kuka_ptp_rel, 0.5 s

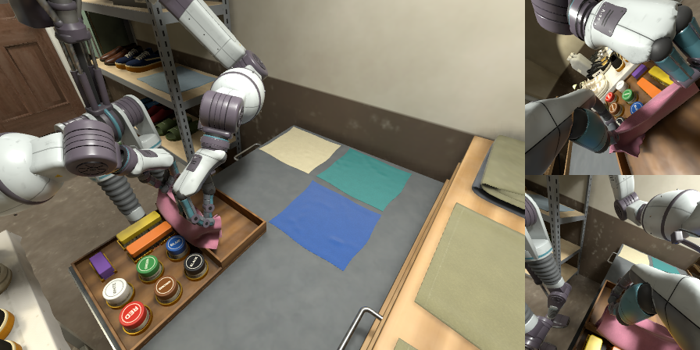R joints 1 42 -25 131 63 -76 -32, 286 -109 133, -19 3 -98, 20 98 -1, 0, tips 23 66 148, 30 81 153, 6 65 152. L joints 43 26 -64 110 53 -62 -41, 474 -129 135, 25 -6 -97, 20 98 0, 0, tips 24 -56 152, 30 -76 153, 6 -61 155. Torso joints 562. Base. Camera 804 -412 606, -39 66 -64, 87 50 -2

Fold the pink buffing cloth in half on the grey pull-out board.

R: PTP_REL {A1 0.63, A2 -4.66, A3 -4.12, A4 -2.83, A5 -7.09, A6 1.16, A7 -1.07}
L: PTP_REL {A1 -0.91, A2 2.27, A3 0.35, A4 -3.85, A5 5.69, A6 1.83, A7 -4.87}
L: GRIP(0.1)
SET_torso({t1 1.1})
